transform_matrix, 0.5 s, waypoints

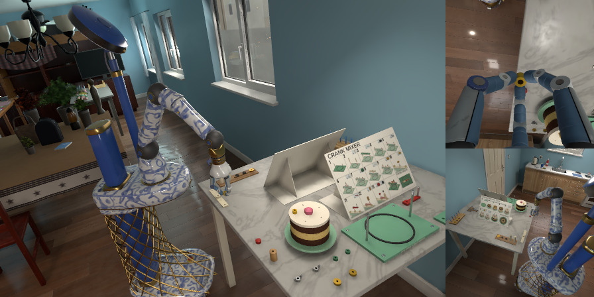R 455 -221 179, 1 0 -100, 99 16 1, 12, tips 0 -13 145, 13 8 146, -12 7 145. Base. Camera 672 -1282 876, -16 90 -41, 98 11 -16
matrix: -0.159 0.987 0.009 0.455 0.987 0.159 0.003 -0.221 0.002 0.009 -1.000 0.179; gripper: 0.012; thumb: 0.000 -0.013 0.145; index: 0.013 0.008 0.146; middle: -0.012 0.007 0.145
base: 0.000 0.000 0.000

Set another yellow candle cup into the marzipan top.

matrix: -0.159 0.987 0.008 0.455 0.987 0.159 0.003 -0.221 0.002 0.009 -1.000 0.179; gripper: 0.000; thumb: 0.000 -0.007 0.142; index: 0.004 0.002 0.141; middle: -0.003 0.003 0.141
base: 0.057 -0.124 0.280
